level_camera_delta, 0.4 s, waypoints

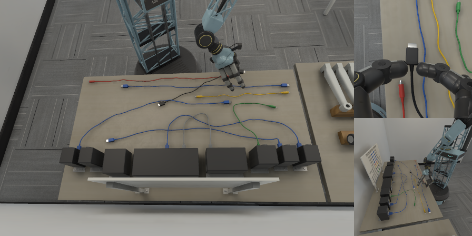R 248 891 615, 64 75 -17, -17 -8 -98, 12, tips 0 -20 159, 30 100 175, 0 15 161, -30 94 176. Base. Camera 976, -7 92 38, 100 7 0

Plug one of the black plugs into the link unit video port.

R500500500500500500488t500508495i500496502m500487493r500499501 B500500500
